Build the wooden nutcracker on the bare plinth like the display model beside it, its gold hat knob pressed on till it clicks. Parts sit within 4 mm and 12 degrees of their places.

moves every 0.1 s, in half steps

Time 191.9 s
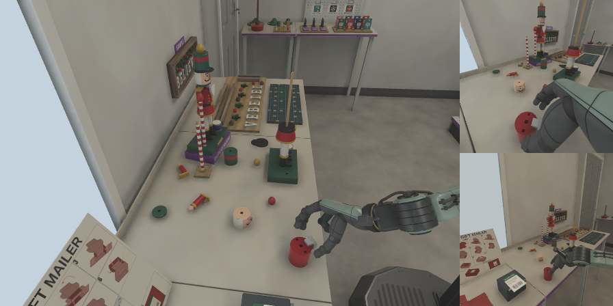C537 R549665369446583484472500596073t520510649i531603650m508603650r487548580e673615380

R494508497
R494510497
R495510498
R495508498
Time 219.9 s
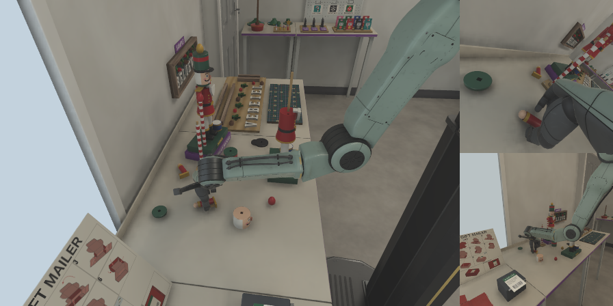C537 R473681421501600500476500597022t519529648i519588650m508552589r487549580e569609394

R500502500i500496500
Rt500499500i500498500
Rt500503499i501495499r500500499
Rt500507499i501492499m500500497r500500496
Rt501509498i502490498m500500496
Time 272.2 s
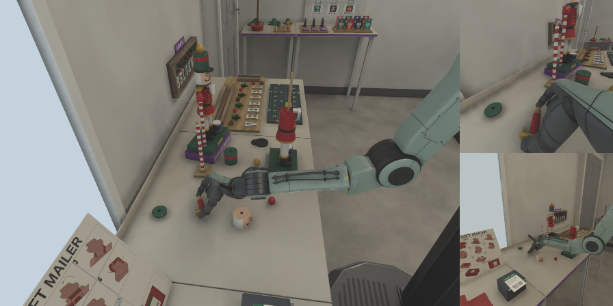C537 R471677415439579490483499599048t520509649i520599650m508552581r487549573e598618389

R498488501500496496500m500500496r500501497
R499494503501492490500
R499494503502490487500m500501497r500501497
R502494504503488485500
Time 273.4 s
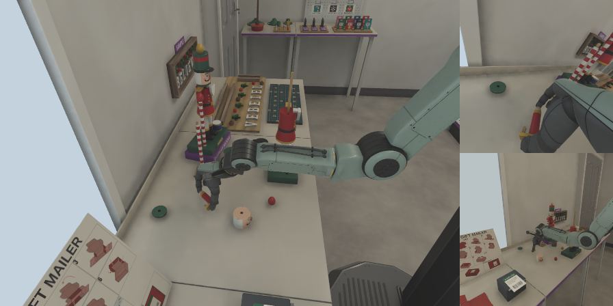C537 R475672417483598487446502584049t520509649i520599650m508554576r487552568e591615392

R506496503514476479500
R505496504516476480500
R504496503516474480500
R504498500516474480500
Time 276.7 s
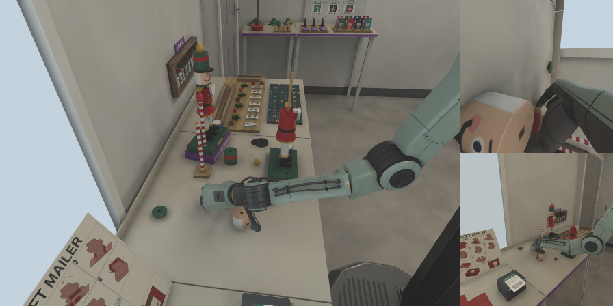C537 R486680424503563578400509497049t520509649i520599650m508554576r487552568e597617386

hold
Rt501506500i500495500
Rt501500500i500499500
Rt500499500i500501500
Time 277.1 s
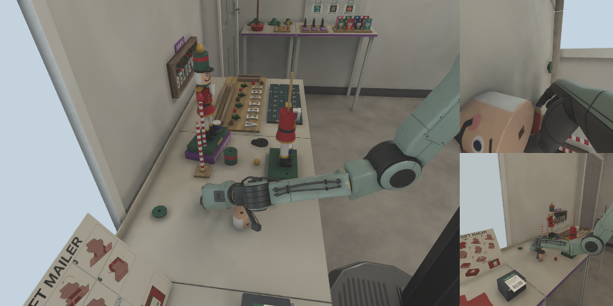C537 R486680424503563578400509497050t521508649i519600650m508554576r487552568e597617386

hold
Rt499499500i500501500
Ri500501500
Rt499495500i500505500m500500501r500500501
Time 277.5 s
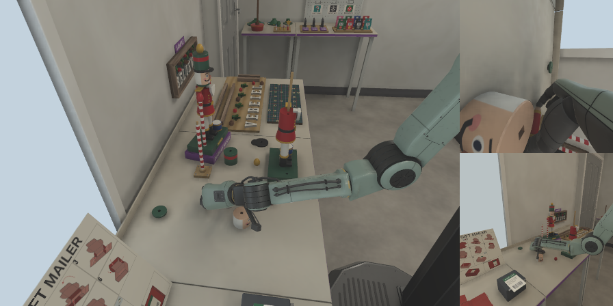C537 R486680424503563578400509497052t520506649i519602650m508554576r487552568e597617386

Rt500495500i500507500m500499506r500498505
Rt500497500m500499507r500499506
Rt499500500m500500507r500499506
Rt500501500m500500507r500499506
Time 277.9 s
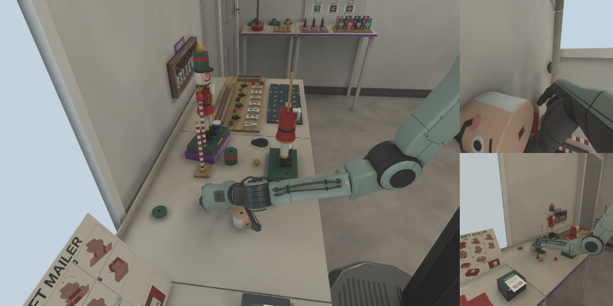C537 R486680424503563578400509497059t520502649i519608650m508553583r487551574e597617386

Rt500501500m500499506r500498505
R500494496m500499504r500498504
R500480488
R501476486498502501500m500500501
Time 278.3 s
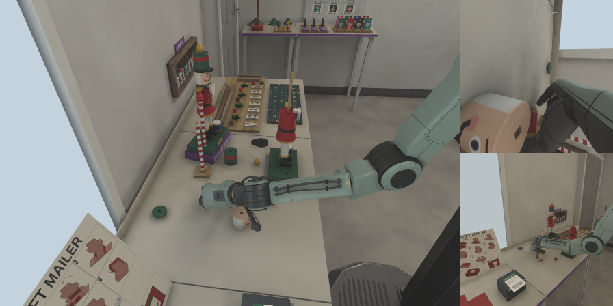C537 R486678422503563577400509497058t519503649i519608650m508552589r487548579e598618386

R503480489497506499500
R502486495494512501500
R497488499489518501500
R498488501485524501500
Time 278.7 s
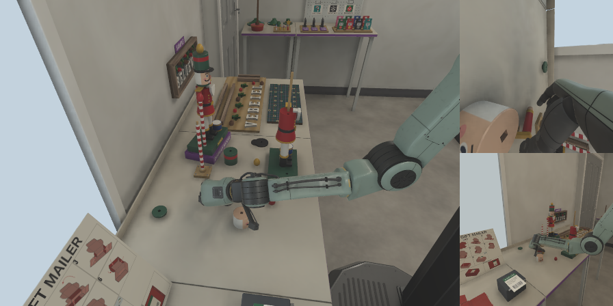C537 R486675421509567574400508505058t519503649i519608650m508552589r487548580e596617385

R500486504480530504500
R501486506478532505500
R501484506478530505500
R504486507479530507500
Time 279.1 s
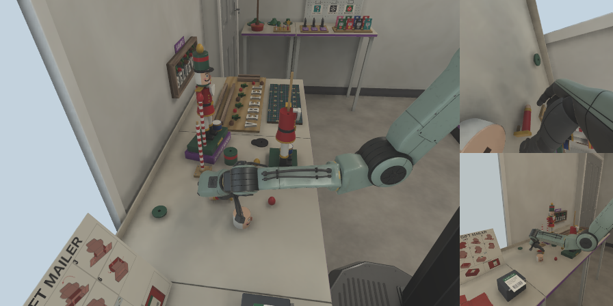C537 R487672421521578558404506527058t519503649i519608650m508552589r487548580e590614386

R506488506478530510500
R506488506478530510500
R507490508478530510500
R507490508479528512500
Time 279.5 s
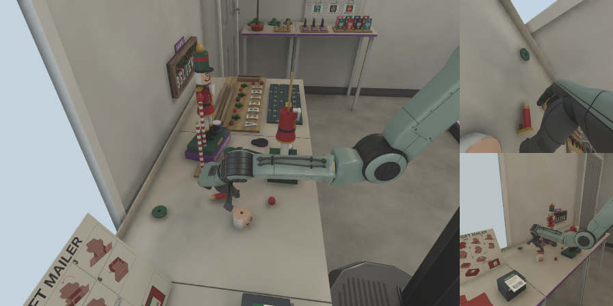C537 R489670422526589538412505547058t519503649i519608650m508552589r487548580e588613388

R508492507480528513500
R509494509481528515500
R509496509481528515500
R511496508482528517500
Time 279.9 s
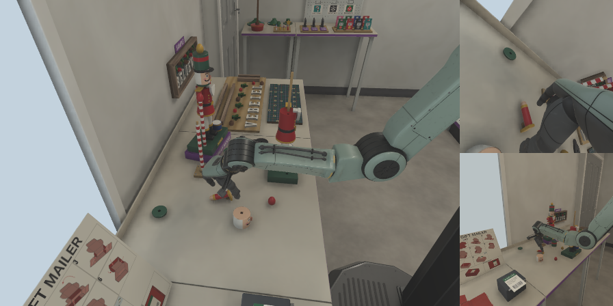C537 R490669423521596519424504564058t519503649i519608650m508552589r487548580e590614390

R511496508483528519500
R511498508483528519500
R511500508485528518500
R511500508486528519500
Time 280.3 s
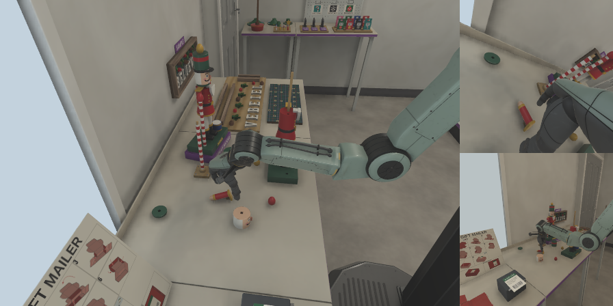C537 R492669424510600503439503579058t519503649i519608650m508552589r487548580e594616392

R513500507486528521500
R514500508489528522500
R513500507489528522500
R513502507491530521500
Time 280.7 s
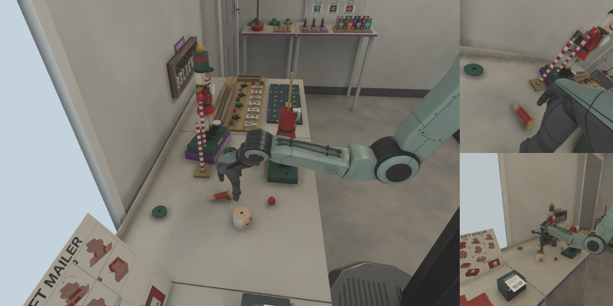C537 R494669425492599493457503590058t519503649i519608650m508552589r487548580e601619392

R513504507494530522500
R512502505495528523500
R512502505496528523500
R509502504497528520500
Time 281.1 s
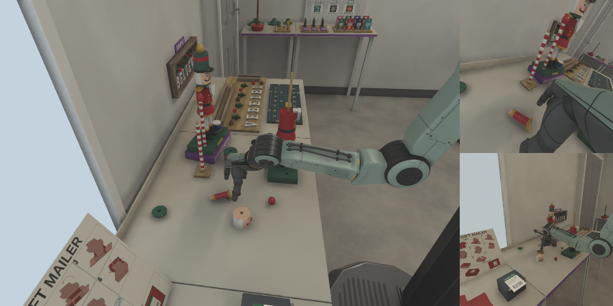C537 R496669426473596493478501597058t519503649i519608650m508552589r487548580e608621391

R508502502498526517500
R504502500499520514500
R502502499500514512500
R502502499501508506500
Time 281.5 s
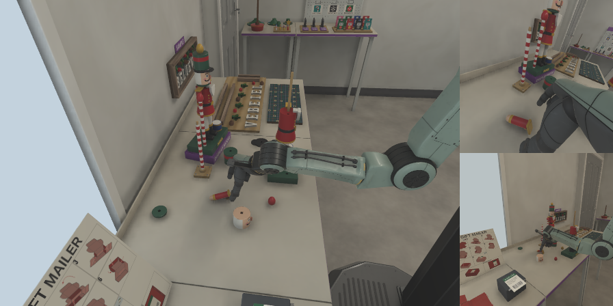C537 R497669426461592497494500600058t519503649i519608650m508552589r487548580e610622390

hold
R500500500500500500500
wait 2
Rt500501500i500498500
Rt500505500i500494500
Rt500508500i500491500
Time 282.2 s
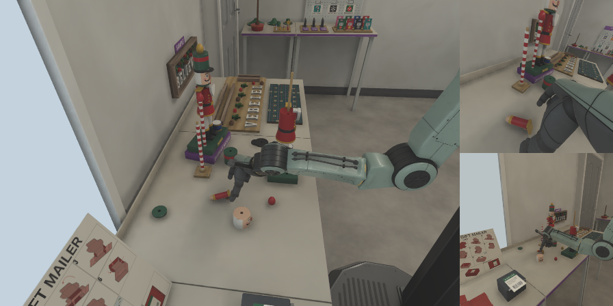C537 R497669426461592498495500600055t520505649i519606650m508552589r487548580e611622390

Rt500510500i500490500
Rt500510500i500490500
Rt500510500i500490500
Rt500510500i500489500
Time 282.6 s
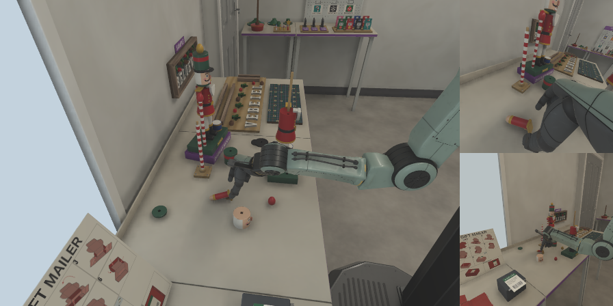C537 R497669426461592498495500600036t520517649i519593650m508552589r487548580e611622390

Rt500510500i500495500
Rt500503500i500496500
Rt500503500
Rt500501500i500497500
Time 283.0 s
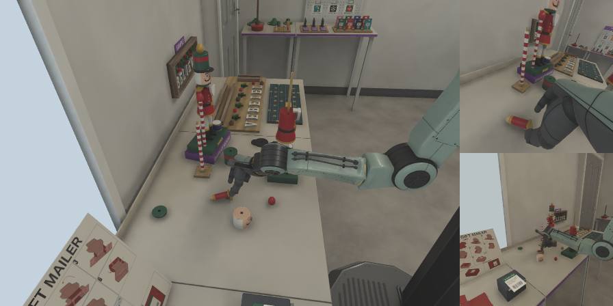C537 R497669426461592498495500600025t519525649i520586650m508552589r487548580e611622390

Rt501506499i501494499m500500498r500500498
Rt500502500i500499500m499500500r500501500
Rm500500501r500500501
Rr500500501
R499506498500504500500
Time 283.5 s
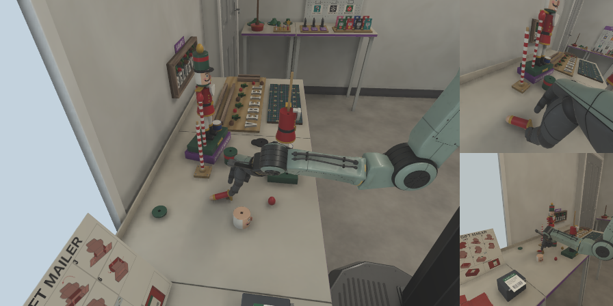C537 R497669426461592498495500600022t520528649i520584650m508552589r487548580e611622390

R498512496500506500500
R494516497500504500500
R492518498
R491522500
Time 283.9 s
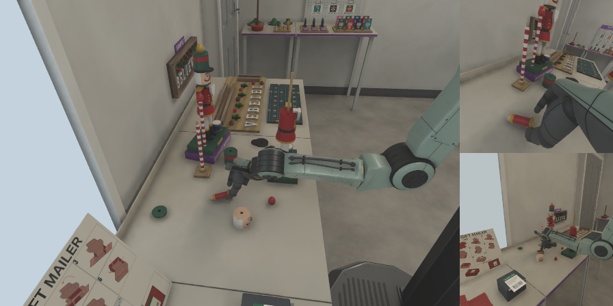C537 R496673426461592499498500600022t520527649i520585650m508552590r487548580e609622390

R491524500
R493520499
R495514498
R497508499
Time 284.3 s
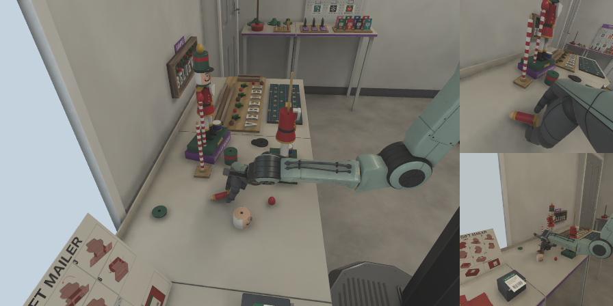C537 R494677426461592499498500600022t520527649i520585650m508552590r487548580e607621390

hold
R500500500
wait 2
Rt500505500i500497500
Rt500506500i500495500
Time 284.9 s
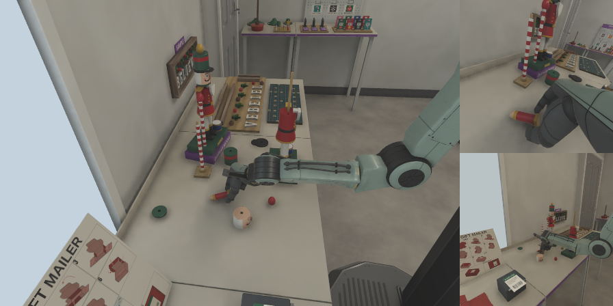C537 R494678426461592499498500600018t520530649i520583650m508552590r487548580e607621390

Rt500506500
Rt500505500i501495500
Rt500505500i501495500
Rt500504500i501495500
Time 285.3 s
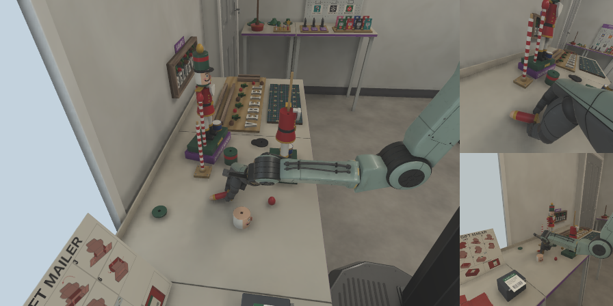C537 R494678426461592499498500600009t520537649i521577650m508552590r487548580e607621390

Rt499505500i500495500
Rt499505500i500495500
Rt500503499i500497499
Rt501508497i501492497m500500497r500500498
